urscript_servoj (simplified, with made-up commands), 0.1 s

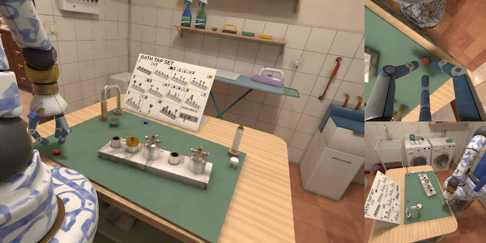R joints -61 13 -19 135 7 34 -59, 289 213 69, 0 0 -100, -9 100 0, 32, tips 0 -24 147, 21 12 147, -21 12 147. Torso joints 539. Base. Camera -48 -334 440, 84 33 -44, 42 -90 13
servoj([-1.0565, 0.2228, -0.3309, 2.3503, 0.1262, 0.5884, -1.0365])
rq_move(198)
set_thumb([0.000, -0.024, 0.147])
set_index([0.021, 0.012, 0.147])
set_middle([-0.021, 0.012, 0.147])
set_torso([0.539])
set_base([0.000, 0.000, 0.0000])

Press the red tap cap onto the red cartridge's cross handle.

servoj([-1.0557, 0.2261, -0.3300, 2.3467, 0.1279, 0.5889, -1.0375])
